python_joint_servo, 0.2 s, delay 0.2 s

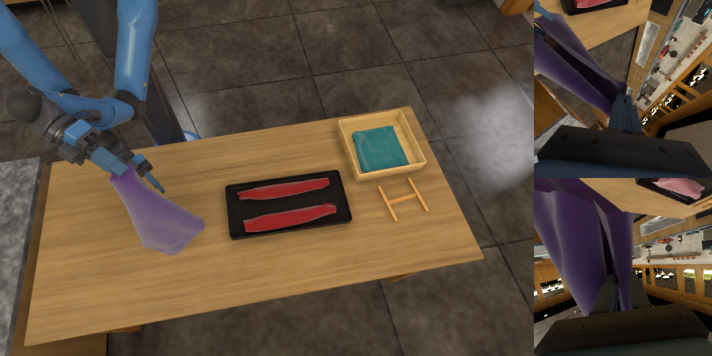R joints -34 3 104 3 -31 -3, 566 120 288, 79 57 -24, -58 81 0, 24. L joints -32 39 107 -65 -108 -35, 608 113 515, 59 64 -48, 6 56 83, 2. Torso joints 799. Base. Camera 991 387 1121, -44 7 -90, 20 98 -2
right.servo_j([-0.594, 0.061, 1.809, 0.054, -0.538, -0.049])
right.gripper.move(0.024)
left.servo_j([-0.557, 0.674, 1.866, -1.129, -1.882, -0.605])
left.gripper.move(0.002)
torso.move(0.799)
base.move(0.000, 0.000, 0.000)

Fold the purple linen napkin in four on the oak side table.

right.servo_j([-0.592, 0.049, 1.751, 0.064, -0.468, -0.061])
left.servo_j([-0.557, 0.674, 1.866, -1.129, -1.882, -0.604])
